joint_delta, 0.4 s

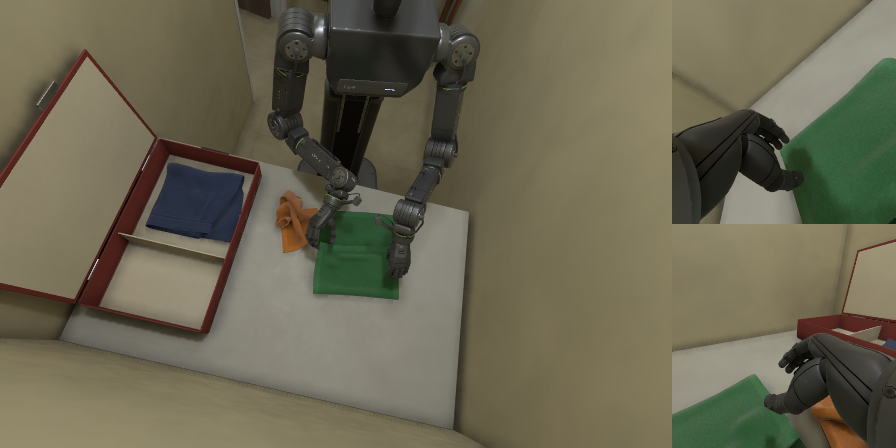R joints 3 11 -38 108 -49 -74 115, 507 -117 107, 70 16 -70, 44 -86 25, 40, tips 13 13 105, 17 65 106, 3 66 106, -10 66 102, -23 68 92. L joints 24 12 -32 93 3 -71 31, 571 87 88, 7 -1 -100, -100 6 -7, 40, tips 13 -13 104, 18 -66 105, 3 -65 105, -10 -66 102, -23 -68 92. Torso joints 784. Base. Camera 815 -186 1097, -35 10 -93, 1 99 10

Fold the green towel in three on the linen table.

R667567462430852492061501t500500500i500499499m500501499r500500500l500500500 L500500500501500499500499t500500500i500500500m500500500r500501500l500500500 B500500500
